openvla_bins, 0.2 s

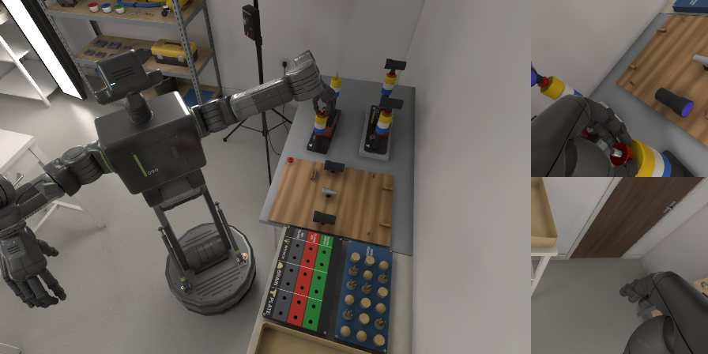R -474 220 714, 5 62 79, 46 69 -56, 96, tips 15 -12 123, 21 106 124, 4 106 125, -13 107 122, -28 104 102. L 238 -272 1334, 4 61 79, -81 -44 38, 17, tips 18 -31 124, 24 -62 124, 6 -63 124, -10 -42 57, -22 -41 52. Base. Camera 1126, -5 -61 -79

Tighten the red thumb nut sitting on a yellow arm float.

128 128 128 128 128 128 255 128 128 128 128 128 128 128 128 128 128 128 128 128 128 128 128 127 129 131 167 176 5 128 128 128 128 128 128 128 128 128 128 128 128 128 128 128 128 128 128
